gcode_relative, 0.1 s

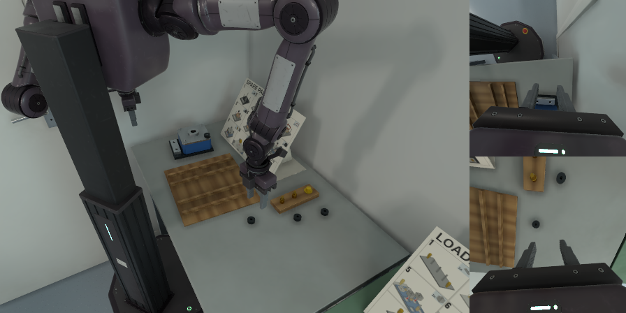R 65 -425 906, 0 0 -100, -41 -91 0, 48. L 227 201 940, 0 0 -100, 70 71 0, 37. Base. Camera -554 -680 1590, 70 37 -61, 45 -89 -2

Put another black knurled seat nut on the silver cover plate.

M100 (base) -4.7 2.0 2.7
